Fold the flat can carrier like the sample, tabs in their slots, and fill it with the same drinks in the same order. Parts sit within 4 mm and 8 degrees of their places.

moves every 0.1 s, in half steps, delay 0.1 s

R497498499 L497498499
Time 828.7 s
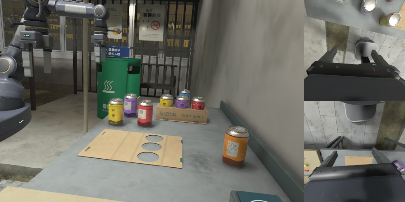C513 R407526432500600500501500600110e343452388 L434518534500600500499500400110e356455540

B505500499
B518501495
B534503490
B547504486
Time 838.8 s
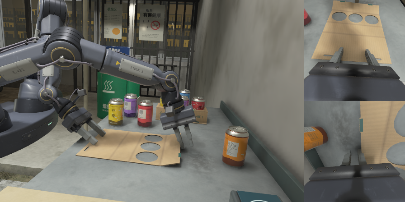C513 R532580426537593496408537513021e439504406 L456582437579561488485500401069e404472467

R466472504503502519500
R458470506504500525500
R450472508503500528500
R444482509502500526500
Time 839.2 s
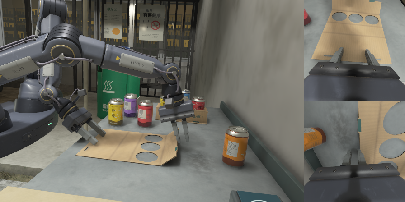C513 R527574427527596496405527514019e438502406 L456582437579561488485500401069e404472467

R439496509504500525500
R442512510503500523500
R456530507503500519500
R473536505503500514500
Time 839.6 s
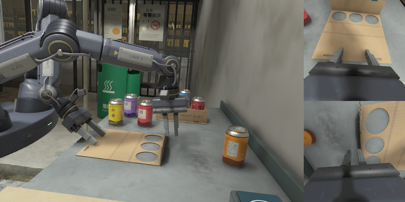C513 R517572428512599498402512515020e437499405 L456582437579561488485500401069e404472467

R488540502501500511500
R498540501500500509500
R501534502
R501524502
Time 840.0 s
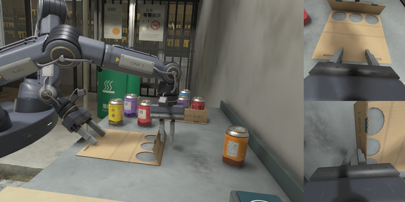C513 R514577428505600499401505515020e439504406 L456582437579561488485500401069e404472467

R498508501
R498496501
R498482501
R496468502
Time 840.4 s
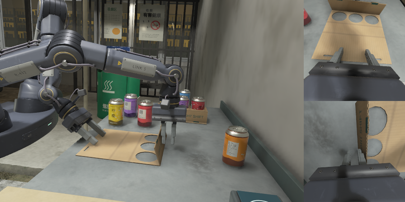C513 R516578428504600499401504515020e440506407 L456582437579561488485500401069e404472467

R490458503
R482450505
R473442505e483460482
R465438507
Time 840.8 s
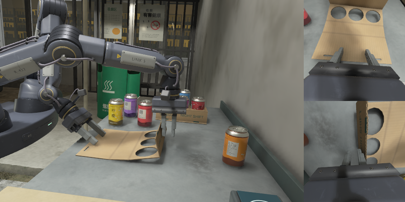C513 R515570428504600499401504515020e438501407 L456582437579561488485500401069e404472467

R455436508
R444436509
R433440510
R425444512
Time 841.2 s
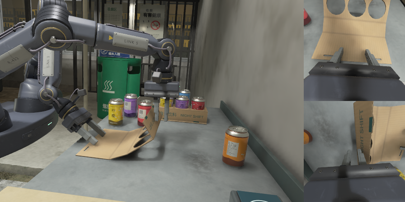C513 R507557429504600499401504515020e432490402 L456582437578561488485500401069e404471467

R419454513
R414464513
R410476514
R410486514
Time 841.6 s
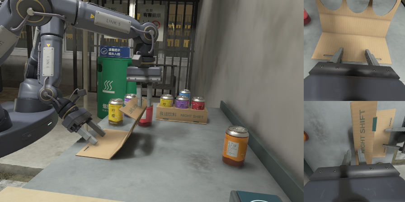C513 R491547432504600500401504515020e420475397 L456582437578561488485500401069e404471467

R414498513
R423506513
R433512510
R446516508
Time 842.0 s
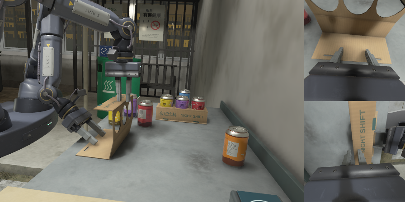C513 R474545434504600500401504515020e409466393 L456582437578561488485500401069e404472467

R463522506
R473526505
R486528503
R496528502
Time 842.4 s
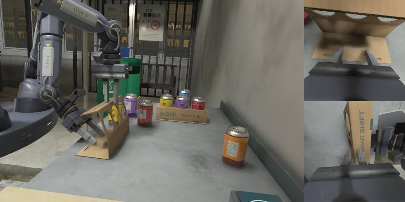C513 R465548436504600500401504515021e404463391 L456582437578561488485500401069e404472467

R503524501
hold
hold
hold
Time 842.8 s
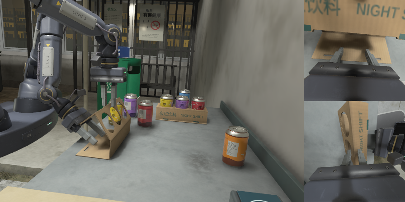C513 R463550436503600500401503515021e405464391 L456582437579561488485500401069e404472467

hold
hold
hold
hold
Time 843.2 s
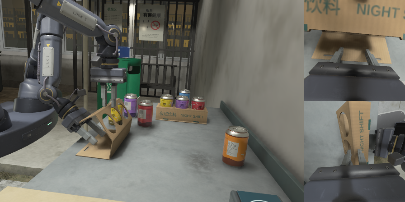C513 R463551436503600500401503515021e405464391 L456582437578561488485500401069e404472467

hold
R515506499499500498540
R526508498500500500540
R532512497501500502540
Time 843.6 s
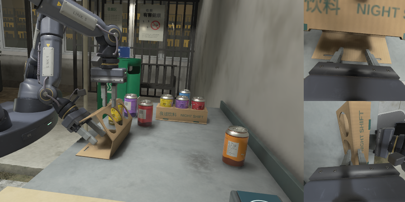C513 R463551436503600500401503515021e405464391 L456582437578561488485500401069e404472467

R534514496501500502540
R534516496502500504540
R532518497501500506540
R529520496501500511540
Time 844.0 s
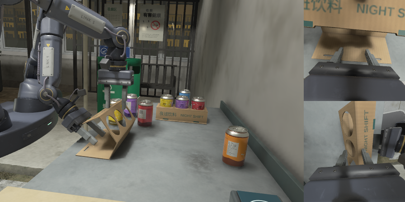C513 R470552435500600500401500515052e410467392 L456582437578561488485500401069e404472467

R526522498502500512540
R521526498503500519540
R515528499503500523532
R509532500503500528500
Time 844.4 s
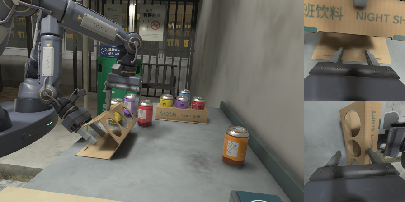C513 R474556434489599502402489514092e418474394 L456582437578561488485500401069e404472467

R504534500504500529500
R500536500506502528500
R498538501505502527500
R498536501503500523500
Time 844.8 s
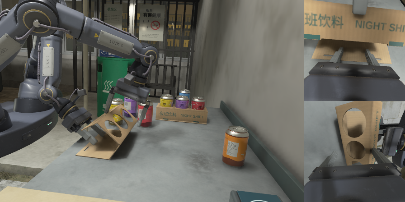C513 R475562434467594505407467514110e428485396 L456582437578561488485500401069e404472467

R496532502502500521500
R498528501502500517500
R500522500503502510500
hold
